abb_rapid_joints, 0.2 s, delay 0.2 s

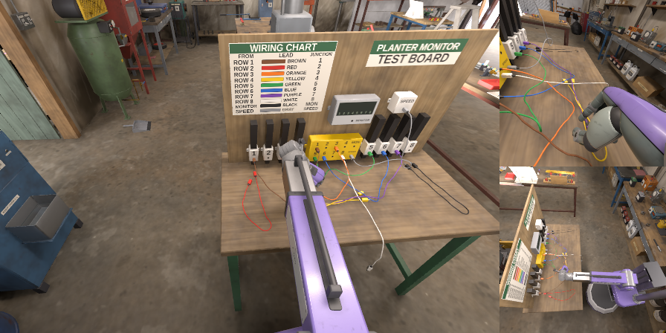R joints 11 87 129 -39 -86 129, 661 -250 987, 36 -19 -91, -63 -77 -9, 1, tips 15 34 122, 16 63 122, 6 37 87, -9 32 78, -19 32 70. Torso joints 705. Base. Camera 38 155 1692, 72 -14 -67, -19 -98 0
MoveAbsJ [11.1,87.1,129.3,-38.7,-86.1,129.5], vmax, fine, tool0;
g_MoveTo 0.7;
Set_thumb [15.1,34.0,122.1];
Set_index [15.8,62.7,122.2];
Set_middle [5.8,36.7,86.8];
Set_ring [-8.8,31.7,78.3];
Set_little [-18.6,32.2,70.3];
Set_torso [705.4];
Set_base [0.0,0.0,0.0];

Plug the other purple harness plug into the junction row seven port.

MoveAbsJ [8.3,83.0,97.3,-33.2,-96.5,138.3], vmax, fine, tool0;
g_MoveTo 0.0;
Set_thumb [15.3,36.3,122.0];
Set_index [16.0,61.3,121.9];
Set_middle [6.4,36.6,87.0];
Set_ring [-8.8,30.7,78.3];
Set_little [-17.9,32.3,69.6];
